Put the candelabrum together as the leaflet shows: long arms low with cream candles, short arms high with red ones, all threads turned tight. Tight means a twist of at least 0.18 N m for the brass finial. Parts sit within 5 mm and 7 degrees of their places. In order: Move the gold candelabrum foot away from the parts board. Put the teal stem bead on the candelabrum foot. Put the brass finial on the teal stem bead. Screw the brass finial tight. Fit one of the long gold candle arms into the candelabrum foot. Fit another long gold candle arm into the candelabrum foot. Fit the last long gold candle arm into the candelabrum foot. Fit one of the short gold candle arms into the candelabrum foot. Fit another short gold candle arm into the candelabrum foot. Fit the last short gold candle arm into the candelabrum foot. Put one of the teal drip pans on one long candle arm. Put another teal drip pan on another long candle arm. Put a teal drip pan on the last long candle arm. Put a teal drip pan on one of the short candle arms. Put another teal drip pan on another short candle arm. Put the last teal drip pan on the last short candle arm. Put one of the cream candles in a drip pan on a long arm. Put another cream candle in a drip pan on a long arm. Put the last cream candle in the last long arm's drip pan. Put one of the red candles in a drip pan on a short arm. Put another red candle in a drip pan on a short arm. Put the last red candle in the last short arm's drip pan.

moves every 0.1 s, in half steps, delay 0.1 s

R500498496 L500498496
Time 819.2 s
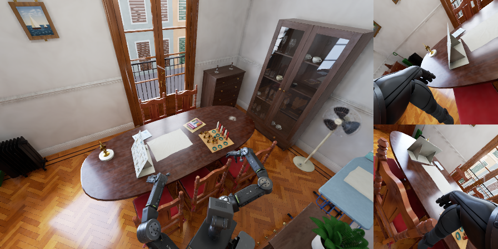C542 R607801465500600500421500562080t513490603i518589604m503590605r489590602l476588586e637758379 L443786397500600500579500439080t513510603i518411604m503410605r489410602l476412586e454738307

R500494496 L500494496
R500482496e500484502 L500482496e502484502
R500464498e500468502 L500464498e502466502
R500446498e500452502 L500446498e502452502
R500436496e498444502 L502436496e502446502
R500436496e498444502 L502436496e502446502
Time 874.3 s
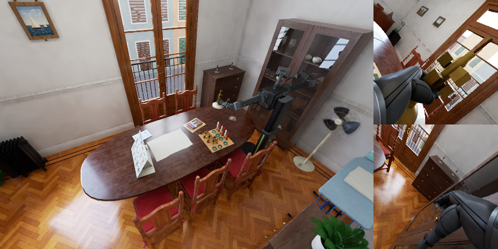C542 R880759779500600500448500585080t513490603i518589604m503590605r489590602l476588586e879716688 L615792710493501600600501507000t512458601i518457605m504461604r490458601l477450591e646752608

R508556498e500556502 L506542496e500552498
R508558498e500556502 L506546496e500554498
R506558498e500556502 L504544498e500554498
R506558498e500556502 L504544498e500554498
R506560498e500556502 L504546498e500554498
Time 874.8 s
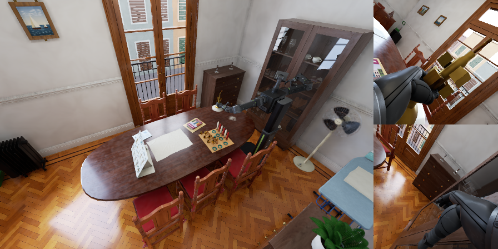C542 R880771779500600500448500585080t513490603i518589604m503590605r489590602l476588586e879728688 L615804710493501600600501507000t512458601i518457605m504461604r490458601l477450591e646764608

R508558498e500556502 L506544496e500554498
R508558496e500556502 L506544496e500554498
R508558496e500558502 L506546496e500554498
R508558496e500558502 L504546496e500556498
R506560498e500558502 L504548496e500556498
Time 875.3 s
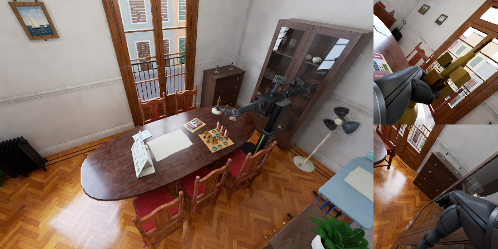C542 R880783779500600500448500585080t513490603i518589604m503590605r489590602l476588586e879740688 L615816710493501600600501507000t512458601i518457605m504461604r490458601l477450591e646776608

R506558498e500558502 L504544498e500556496
R506550498e500556502 L506538498e502552494
R508540498e500548502 L506526498e502544492
R508528498e500532502 L506514496
hold
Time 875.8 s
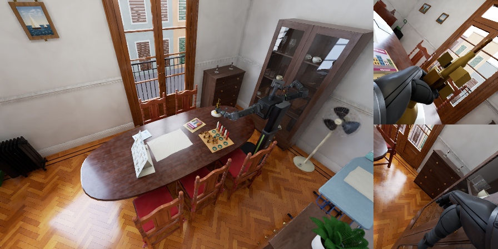C542 R880793779500600500448500586080t513490603i518589604m503590605r489590602l476588586e879751688 L615826710493501600600501507000t512458601i518457605m504461604r490458601l477450591e646787607

hold
L504490498
hold
R506502498
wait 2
L504500502496500500500
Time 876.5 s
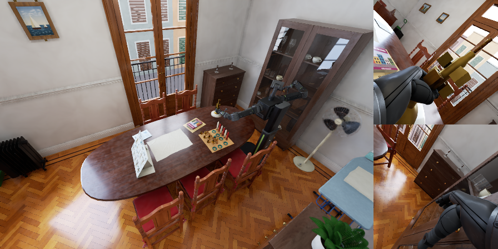C542 R880794779500600500448500585080t513490603i518589604m503590605r489590602l476588586e879751688 L615827710493501600600501506000t512458601i518457605m504461604r490458601l477450591e646788607

L504520510498498500500
L501540518502496500500
L499554524504496500500
L497560526506496500500
L499564526506496500500e494556566
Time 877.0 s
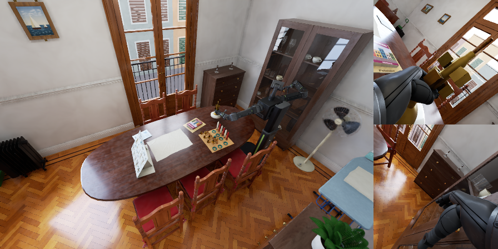C542 R880794779500600500448500585080t513490603i518589604m503590605r489590602l476588586e879751688 L614837714492496600600500508000t512458601i518457604m504461604r490458601l477450591e645795615

L501560520504494500500e498554560
L504554514e500546552
L504542506498498500500e503536536
L504534500e501526532
L504524498
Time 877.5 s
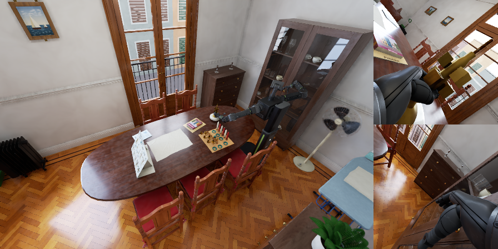C542 R880794779500600500448500585080t513490603i518589604m503590605r489590602l476588586e879751688 L614850717490490599599499510000t512458601i518458604m504461604r490458601l477450591e645805625

L504516498
L502508498492498502500
L504506498
L504502500488498500500
L504500500484500499500
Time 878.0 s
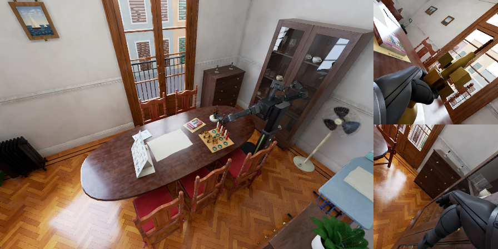C542 R880794779500600500448500585080t513490603i518589604m503590605r489590602l476588586e879751688 L613855717489492599599500511000t512458601i518458604m504461604r490458601l477450591e646807627

L504500500480500499500
L504500500480500499500
L504500502482500499500
Lt507470478i498521488m501510494l500501500
L504506500496500498500t503484491i499511495m500505497r500501499
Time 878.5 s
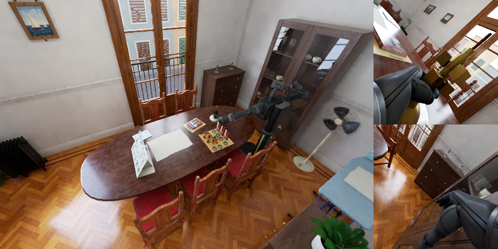C542 R880794779500600500448500585080t513490603i518589604m503590605r489590602l476588586e879751688 L614856717489499599599501511000t512458601i518457605m504461604r490458601l477450591e645805626

Lt500501500i500501500m501500500r500499500l500499500
Li500499500m500499500
Lt499502500i498498500m500498500r500497501l499498500
Lt499502500i499499499m500497500r500497500l499497500
Lt499504500i499498499m500496500r500496500l499496500
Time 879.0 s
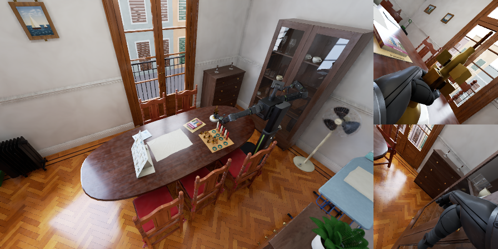C542 R881795779500600500448500585080t513490603i518589604m503590605r489590602l476588586e879751688 L614856717489498599599500511000t512459600i519454605m503459604r490456601l477448591e646806627

Lt500515503i500491500m500489501r500491501l500491500
Lt500526504i500483500m500486501r500485501l500487501
Lt500535503i500476499m500479501r500482501l499484501
Lt501530500i498479498l500490500
Lt501515499i498485498m500490500l501497499
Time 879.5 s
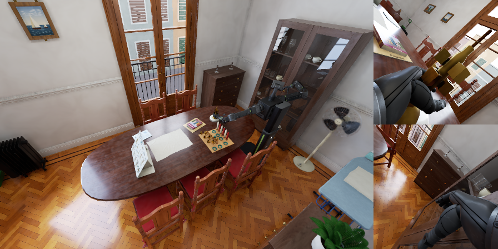C542 R881795779500600500448500586080t513490603i518589604m503590605r489590602l476588586e879751688 L614856717489499599599500511045t513493604i518431604m503438605r490436602l476430592e645806627

Lt500497500l501501499
Lt499490501i500502501l500502500
Li501509502l500502500
Lt500495500i501510502
hold
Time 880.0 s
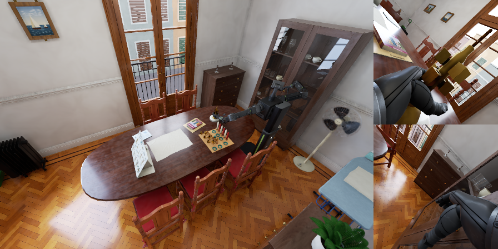C542 R881795779500600500448500585080t513490603i518589604m503590605r489590602l476588586e879751688 L614856717489500599599500511042t512488604i517432605m503434605r490434602l477432592e645806626

hold
Lt500501500i500499500m500498500r500498500l500498500
Lt500507500i500493500m500493500r500492500l500493500
Lt500513500i500488500m500488500r500487500l500489498
Lt500515500i500485500m500485500r500486500l500488497
Li500490500r500490500
